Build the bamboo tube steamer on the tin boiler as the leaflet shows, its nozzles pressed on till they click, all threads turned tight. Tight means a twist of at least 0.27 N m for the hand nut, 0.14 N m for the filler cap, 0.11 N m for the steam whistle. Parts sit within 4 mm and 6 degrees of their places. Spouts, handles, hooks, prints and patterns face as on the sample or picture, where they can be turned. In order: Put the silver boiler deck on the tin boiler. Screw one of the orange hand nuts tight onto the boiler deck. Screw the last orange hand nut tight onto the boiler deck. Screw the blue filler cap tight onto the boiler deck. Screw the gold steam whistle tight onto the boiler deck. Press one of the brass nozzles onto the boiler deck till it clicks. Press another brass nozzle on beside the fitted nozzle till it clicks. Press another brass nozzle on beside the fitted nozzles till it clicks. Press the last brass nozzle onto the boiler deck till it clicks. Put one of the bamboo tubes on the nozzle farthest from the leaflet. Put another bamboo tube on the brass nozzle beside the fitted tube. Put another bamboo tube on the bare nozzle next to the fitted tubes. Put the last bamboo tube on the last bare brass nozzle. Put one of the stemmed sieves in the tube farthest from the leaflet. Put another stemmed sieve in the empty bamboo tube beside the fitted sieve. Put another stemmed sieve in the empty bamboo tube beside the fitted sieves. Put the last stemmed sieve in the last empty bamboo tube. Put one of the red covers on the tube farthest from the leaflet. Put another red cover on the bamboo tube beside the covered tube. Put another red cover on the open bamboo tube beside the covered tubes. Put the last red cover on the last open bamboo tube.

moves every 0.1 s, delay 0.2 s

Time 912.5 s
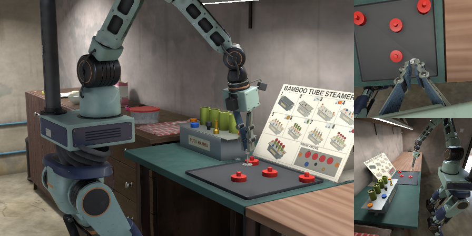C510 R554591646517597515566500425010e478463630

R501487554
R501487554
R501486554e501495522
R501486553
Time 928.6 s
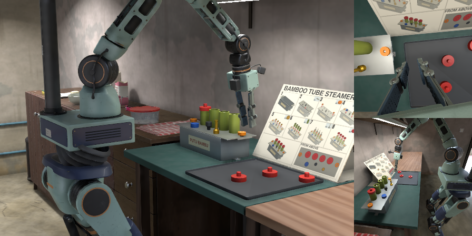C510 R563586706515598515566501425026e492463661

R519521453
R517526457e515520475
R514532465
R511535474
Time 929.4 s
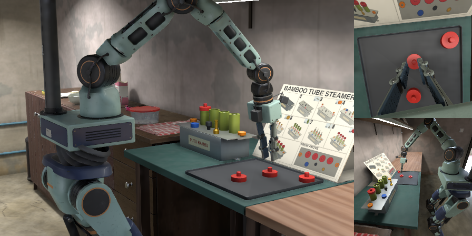C510 R576608675515598515566501425026e504479643

hold
hold
R500508500
R500516500
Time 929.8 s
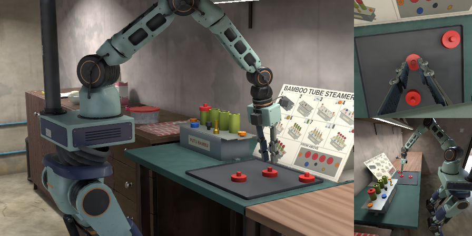C510 R576610675515598514566501425026e505480643

R500517500
R500512500
hold
R500502500
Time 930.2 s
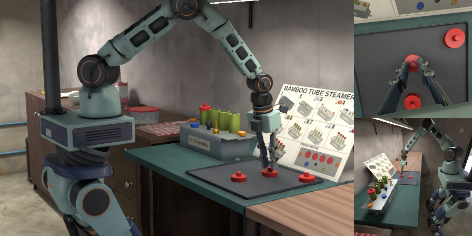C510 R576615675515598514566501425026e507483643

hold
R500500500500500500483
hold
hold
hold
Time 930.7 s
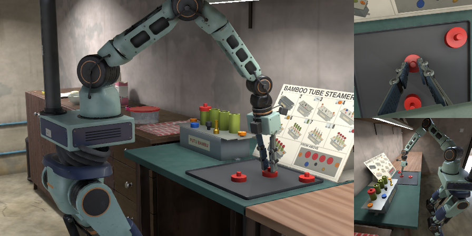C510 R576617675515598514566500425024e508484643

hold
hold
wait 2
R500487500
R500473502
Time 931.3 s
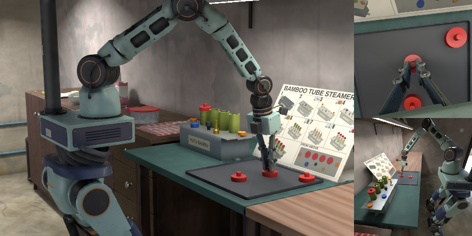C510 R576617675515598514566501425014e508484643

R497460506
R495453512
R492453520
R490455529
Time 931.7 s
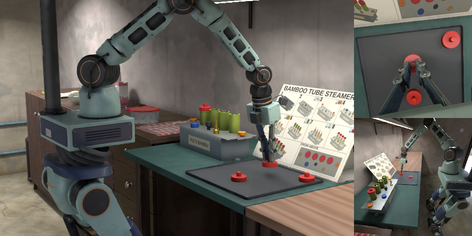C510 R576606676516598514566500425014e503477644

R487462536
R485468539e484483517
R484474543e487487518
R483479545e489489521
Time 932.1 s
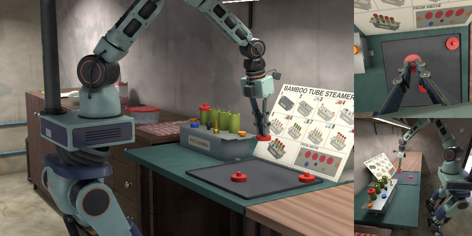C510 R571586688516598514566500425014e493466651

R482483548e491491522
R482486550e493493523
R482489549e495496522
R481492549e497498522
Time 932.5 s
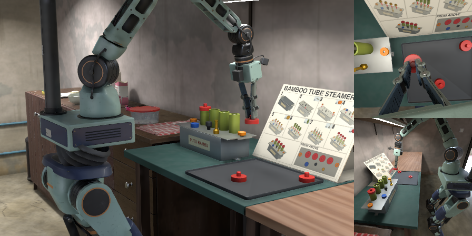C510 R563576708515598514566500425014e488461660

R481493551e498499523
R482495550e500501523
R481496549
R481496551
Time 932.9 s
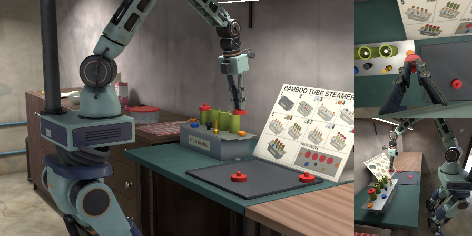C510 R555572730515598514566500425014e486459670

R481495551
R481496551
R481496550
R482497549
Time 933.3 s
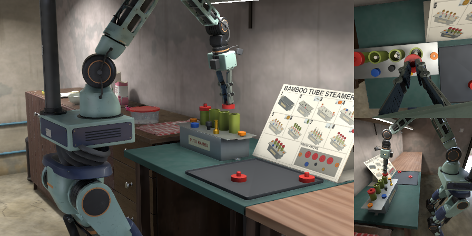C510 R546570753515598514566501425014e486461681

R484501543
R487507536
R492512522
R496513510
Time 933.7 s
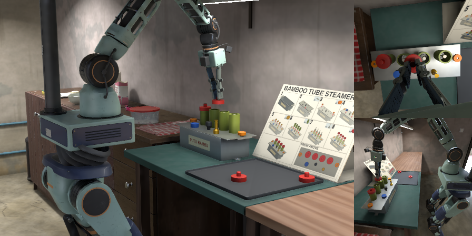C510 R538569774515598514566500425014e487465694

R499508503
hold
hold
hold
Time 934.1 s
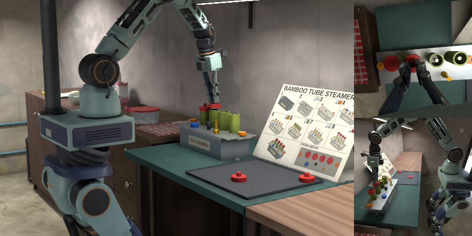C510 R535574780515598514566501425014e488468699

R500501499e503502498
R500503499e504502499
R500505500
R500505500
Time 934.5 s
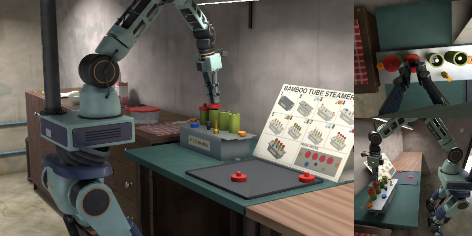C510 R535575780515598514566501425014e488468698

R500505500
R500504500
R500504500
R500505500
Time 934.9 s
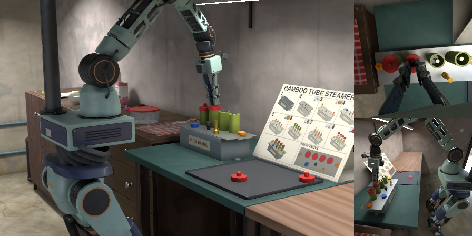C510 R535577780515598514566501425014e489469699

R500505500
R500505500
R500503500
hold
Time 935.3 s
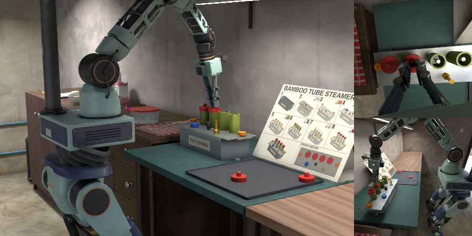C510 R535579780515598514566501425014e490470699

hold
R500500500500500500511
hold
hold
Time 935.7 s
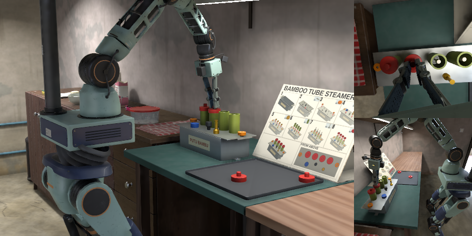C510 R535579780515598514566501425014e490470699

hold
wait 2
R500488499
R500476497
R501474489
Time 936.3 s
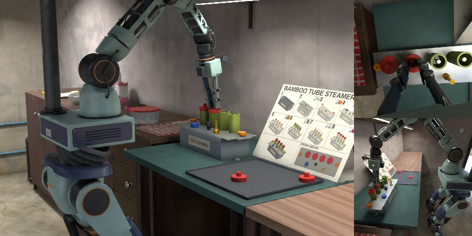C510 R535579780515598514566501425025e490470699

R503480478
R504492465
R505503453
R505511449
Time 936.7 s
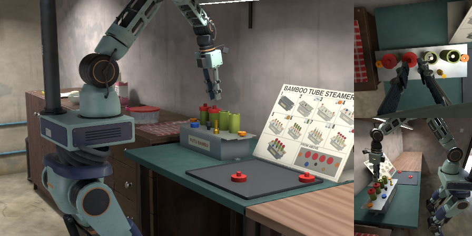C510 R536570775515598514566501425025e486465694

R505516448
R505517449
R505517450e498495476
R505517448e499496475
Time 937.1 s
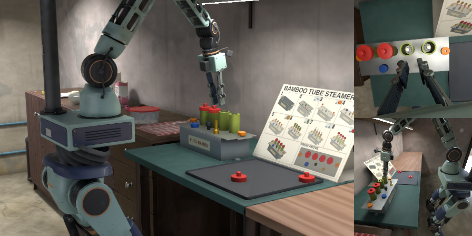C510 R538573753515598515566501425025e483459682

R505517447
R505517448
R505517450
R505517448
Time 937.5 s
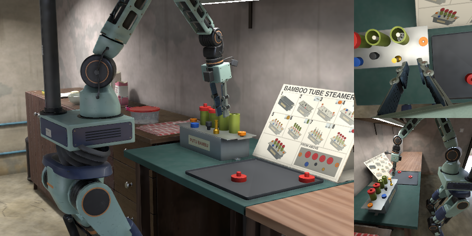C510 R541581730515598515566501425025e482457671

R505516449
R505516449
R505517448
R505517448
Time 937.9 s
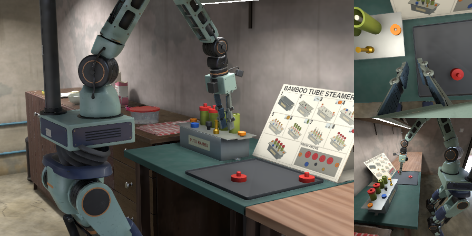C510 R544588708515598515566501425025e482457661

R505517448
R506517449e505510470
R505518450e505512469
R505520455e507513473
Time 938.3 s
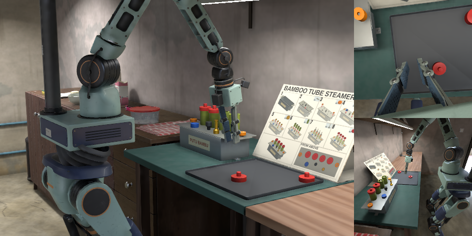C510 R546596685515598515566501425025e484459649

R504522462e509514478
R502521477e510512488
R501518489e510510496
R501510497e507505501
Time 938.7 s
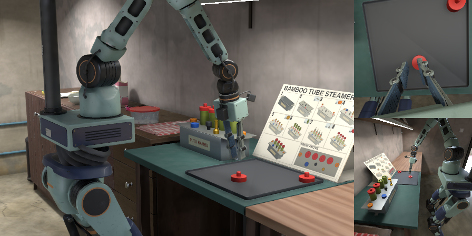C510 R548605665515598515566501425025e487466637

R500502500499500500500e502501502
R500499500
hold
R500501500
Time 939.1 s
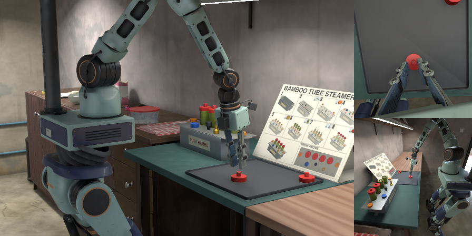C510 R549610662515598514566501425025e490468635

R500508500
R500515500
R500516500
R500513500
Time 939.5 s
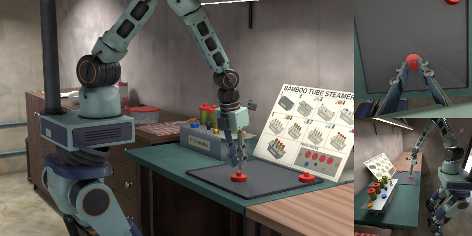C510 R549611662515598514566500425025e491469635

R500506500
hold
hold
R500500500500500500484
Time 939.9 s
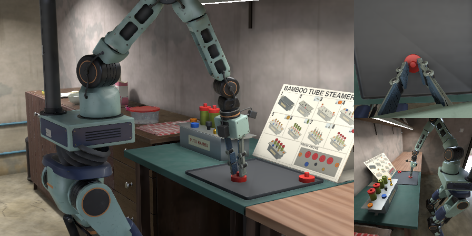C510 R549616662515598514566500425025e495472636

hold
hold
hold
hold
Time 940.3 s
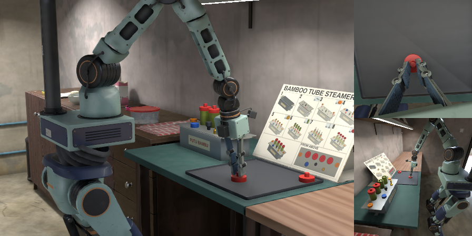C510 R549616662515598514566500425015e495472636

hold
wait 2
R500487501
R500473504
R499463512
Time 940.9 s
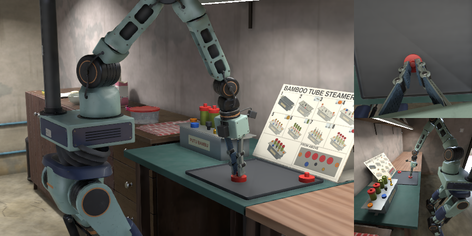C510 R549616662515598514566501425014e495472636

R499458522
R499459532
R499466540
R499473546
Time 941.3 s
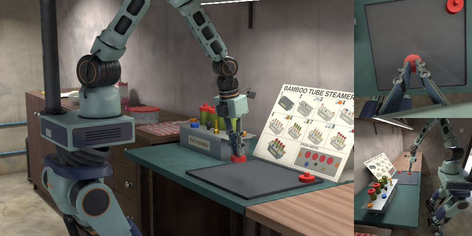C510 R548599669516598514566500425014e485463639

R499478550
R498482551
R499484551
R499484552
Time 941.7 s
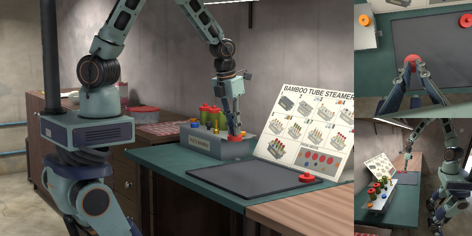C510 R548587690515598514566500425014e480457651

R498485551
R498485552
R499484552e506502518
R499484552
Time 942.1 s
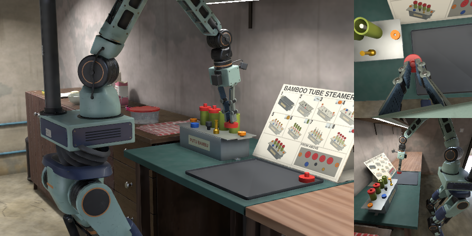C510 R546580713515598514566500425014e480456661

R499485551
R499485551
R498485551
R498486551
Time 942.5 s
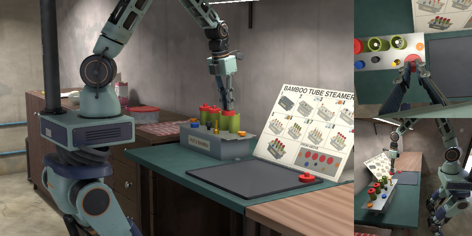C510 R546573736515598514566501425014e483457671

R499489550
R499499543
R499509533
R500515519
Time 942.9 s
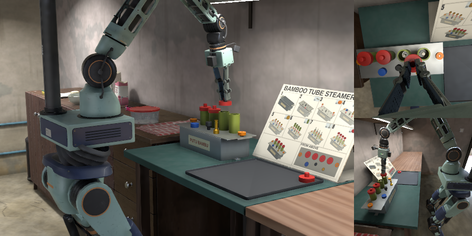C510 R545568758515598514566501425014e487461682

R500515508
R500510501
hold
R500500500
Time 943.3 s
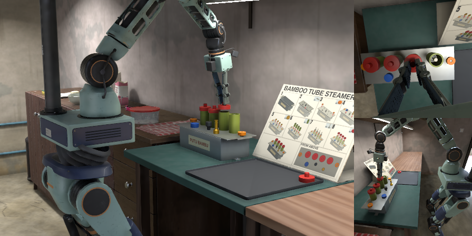C510 R544574765515598514566501425014e490466689

hold
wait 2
R500501500
R500502500
R500504499
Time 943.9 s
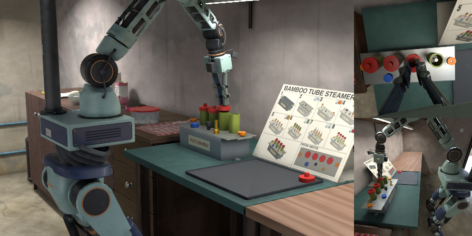C510 R544574765515598514566501425014e491466689

R500505499
R500505500
R500504500
R500504500
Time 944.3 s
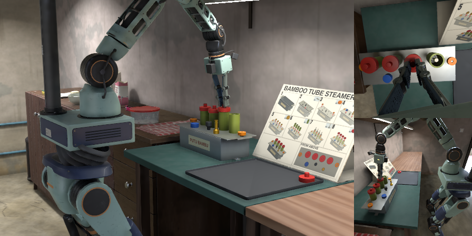C510 R544576765515598514566501425014e491466689

R500505500
R500505500
R500505500
R500503500
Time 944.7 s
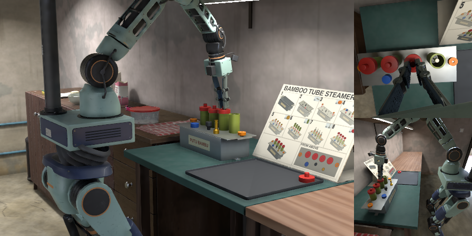C510 R544578765515598514566501425014e492467690

R500502500
hold
R500500500
hold
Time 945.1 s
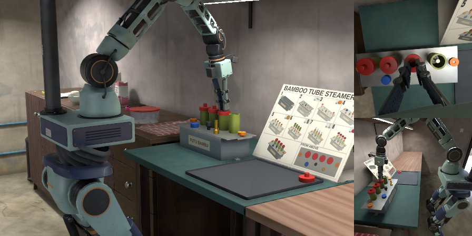C510 R544579765515598514566501425014e492467690

R500500500500500500511
hold
hold
hold
hold
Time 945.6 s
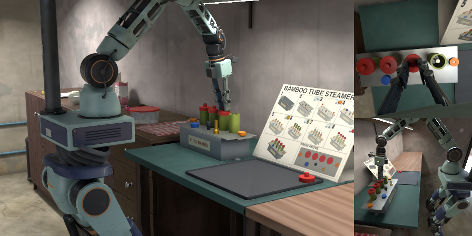C510 R544579765515598514566501425025e492467690

hold
R500488499e499497494
R502476497
R506473489
R511480480
R518493468
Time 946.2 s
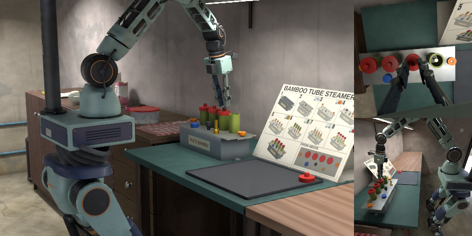C510 R545574765515598514566501425025e491466688

R523504458
R525512454
R526516453
R525517454
